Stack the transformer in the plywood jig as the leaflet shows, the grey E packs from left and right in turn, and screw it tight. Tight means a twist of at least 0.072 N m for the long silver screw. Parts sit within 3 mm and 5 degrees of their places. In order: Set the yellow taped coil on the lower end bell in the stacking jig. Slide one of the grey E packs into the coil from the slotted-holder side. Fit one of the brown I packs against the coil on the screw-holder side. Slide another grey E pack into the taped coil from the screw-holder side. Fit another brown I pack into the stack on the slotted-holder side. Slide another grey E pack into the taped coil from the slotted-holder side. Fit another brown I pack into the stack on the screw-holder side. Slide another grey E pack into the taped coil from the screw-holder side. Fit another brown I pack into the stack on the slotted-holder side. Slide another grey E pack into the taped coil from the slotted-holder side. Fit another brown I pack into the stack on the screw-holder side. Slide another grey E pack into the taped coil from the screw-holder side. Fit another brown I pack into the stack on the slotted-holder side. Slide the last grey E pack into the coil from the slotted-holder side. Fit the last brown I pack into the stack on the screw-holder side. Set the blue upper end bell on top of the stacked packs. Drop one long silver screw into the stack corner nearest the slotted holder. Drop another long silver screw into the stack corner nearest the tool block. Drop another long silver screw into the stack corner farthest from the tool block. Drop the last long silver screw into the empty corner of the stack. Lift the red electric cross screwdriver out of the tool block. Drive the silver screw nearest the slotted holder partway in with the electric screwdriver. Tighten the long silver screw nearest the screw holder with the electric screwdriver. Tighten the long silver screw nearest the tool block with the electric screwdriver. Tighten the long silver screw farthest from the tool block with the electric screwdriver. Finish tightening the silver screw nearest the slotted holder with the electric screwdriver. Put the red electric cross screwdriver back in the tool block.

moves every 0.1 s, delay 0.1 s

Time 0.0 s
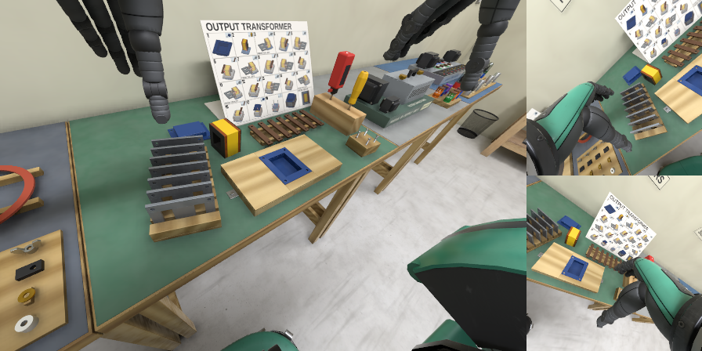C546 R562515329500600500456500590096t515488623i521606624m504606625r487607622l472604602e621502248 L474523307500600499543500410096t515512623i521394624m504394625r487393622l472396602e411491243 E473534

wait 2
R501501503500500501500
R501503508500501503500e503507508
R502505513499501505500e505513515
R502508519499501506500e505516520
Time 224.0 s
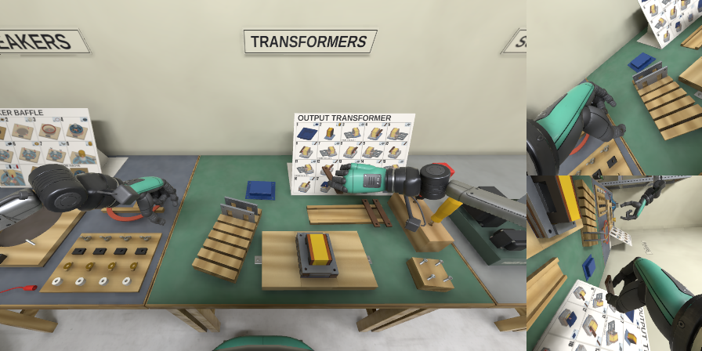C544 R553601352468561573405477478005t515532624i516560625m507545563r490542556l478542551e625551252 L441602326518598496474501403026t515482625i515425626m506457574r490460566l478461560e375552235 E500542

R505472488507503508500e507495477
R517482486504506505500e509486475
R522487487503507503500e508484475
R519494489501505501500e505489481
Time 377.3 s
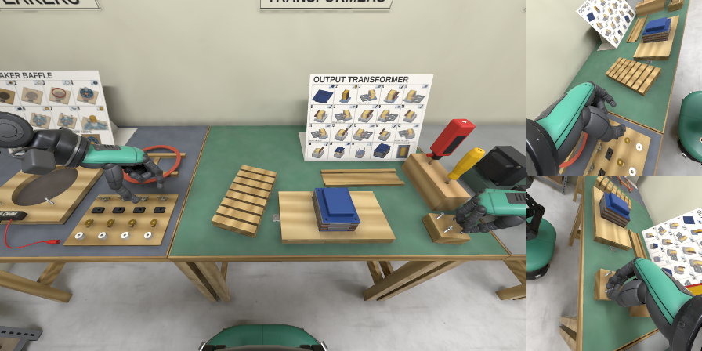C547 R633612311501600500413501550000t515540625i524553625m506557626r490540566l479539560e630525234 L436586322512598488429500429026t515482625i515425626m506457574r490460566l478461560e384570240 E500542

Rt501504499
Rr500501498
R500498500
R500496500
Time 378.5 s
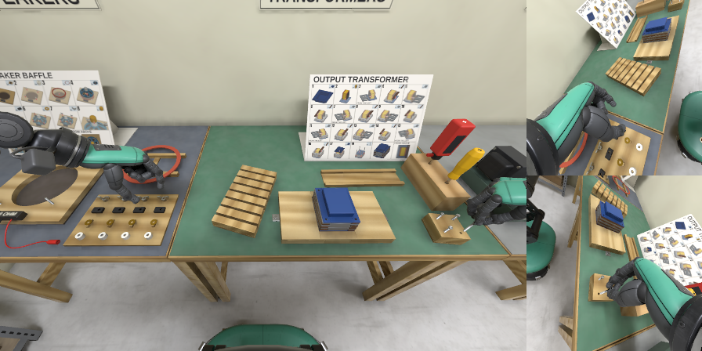C547 R633601311501600500413501550000t515540624i524554626m506557625r490541563l479539558e629519232 L436586322512598488429500429026t515482625i515425626m506457574r490460566l478461560e384570240 E500542

R500495500
hold
hold
R500497500
R499493501t500502499m500498499r500500499l500501499
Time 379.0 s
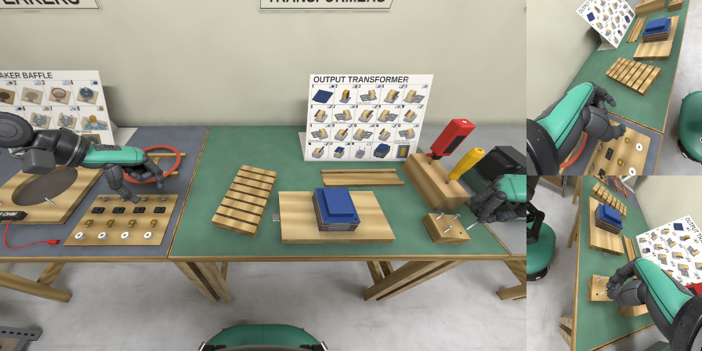C547 R633600311501600500413501550000t515540624i524554626m506557625r490541563l479539558e629518231 L436586322512598488429500429026t515482625i515425626m506457574r490460566l478461560e384570240 E500542

R497489507499498500500
R495488514498496500500
R490491524496493501500
R487494530494491501500
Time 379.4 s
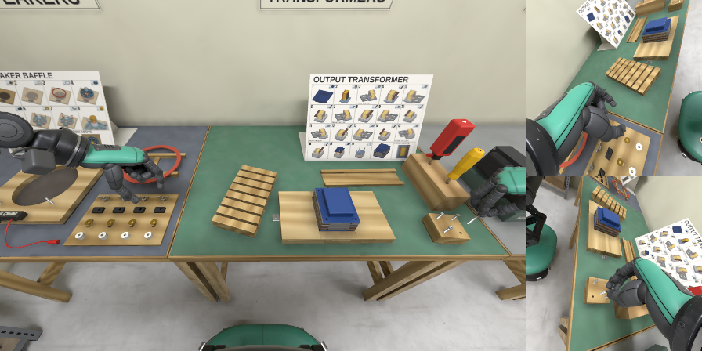C547 R631595316501600498411502546000t515540624i524554625m506557625r490541563l479540557e630526235 L436586322512598488429500429026t515482625i515425626m506457574r490460566l478461560e385570241 E500542

R481495534493491502500
R473492538493491502500e480560556
R464485538493490502500e476530557
R458479533494490503500e477511550
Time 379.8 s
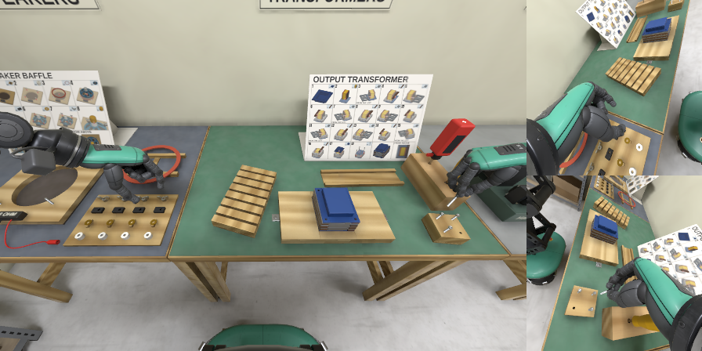C547 R621593331498599488406502534000t515540624i524554625m506557625r490541563l479540557e623550256 L436586322512599488429500429026t515482625i515425626m506457574r490460566l478461560e384570240 E500542

R456477525496491504500
R456475520497492504500
R455474516498493504500
R454474513499494504500
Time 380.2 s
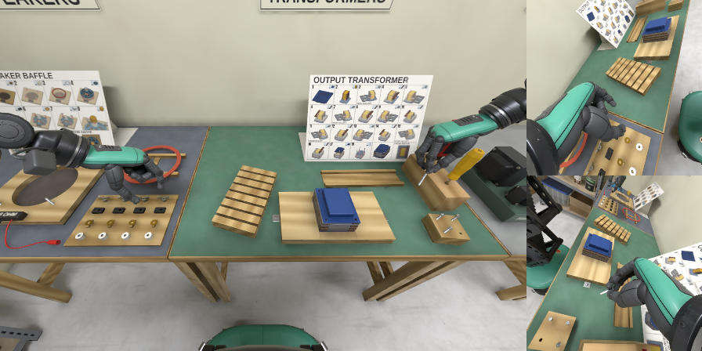C547 R602582341494598481402499521000t515540624i524554625m506557625r490541563l479540557e615552271 L436586322512598488429500429026t515482625i515425626m506457574r490460566l478461560e385570240 E500542

R453475510499494505500
R452476508500493505500e488496517
R451478505501493504500e491493513
R450481503502493503500e490497511
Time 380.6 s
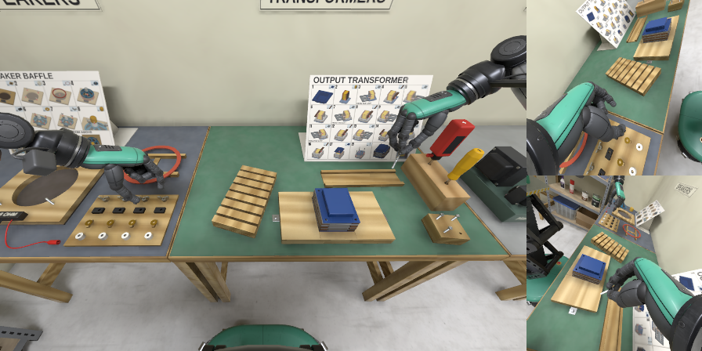C547 R582572346490597480401492512000t515540624i524554625m506557625r490541563l479540557e610550278 L436586322512598488429500429026t515482625i515425626m506457574r490460566l478461560e385570240 E500542

R449487500504492503500e489503511
R449495498505491502500e488507510
R451505496506490501500e489509507
R454515493508489499500
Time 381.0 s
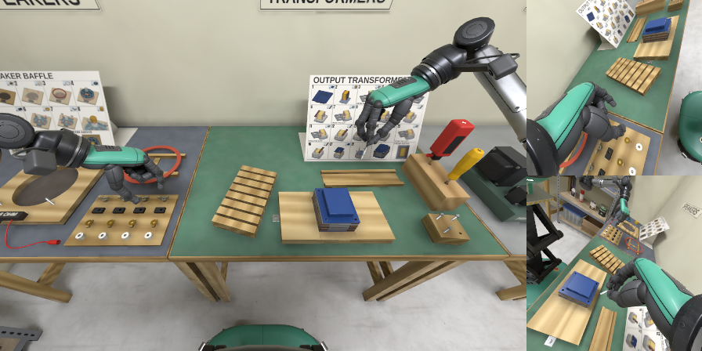C547 R559568346490598484401489498000t515540624i524554625m506557625r490541563l479540557e605552282 L436586322512598488429500429026t515482625i515425626m506457574r490460566l478461560e385570240 E500542

R462528491509488497500
R471537491509489496500
R480539492507491496500
R488534494506493496500
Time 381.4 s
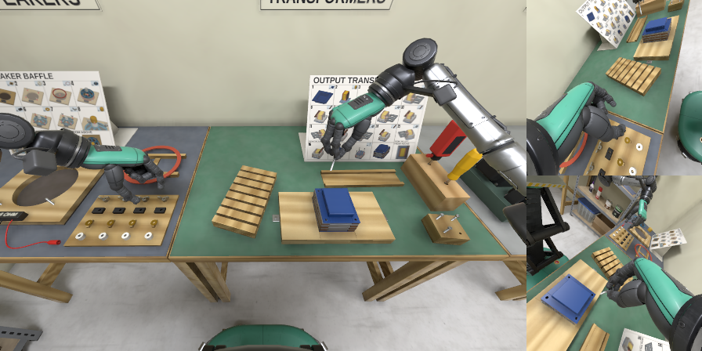C547 R544581342496600496402496481000t515540624i524554625m506557625r490541563l479540557e602559281 L436586322512598488429500429026t515482625i515425626m506457574r490460566l478461560e385570240 E500542

R493524496504495497500
R497514498502497499500
R499506499501499500500
hold
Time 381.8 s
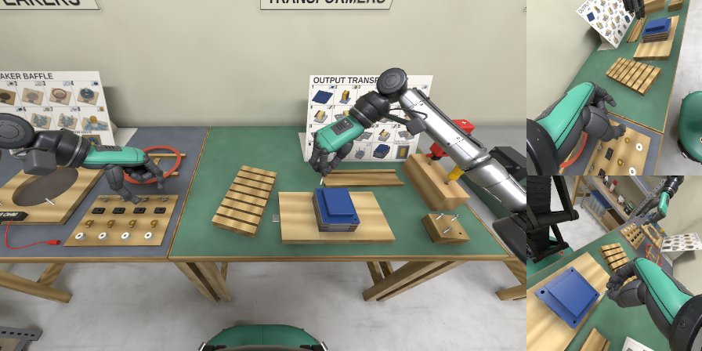C547 R542590341500600501403500474000t515540624i524554625m506557625r490541563l479540557e602562280 L436586322512598488429500429026t515482625i515425626m506457574r490460566l478461560e385570240 E500542

hold
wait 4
R501501500
R501503500
R501506500499500501500
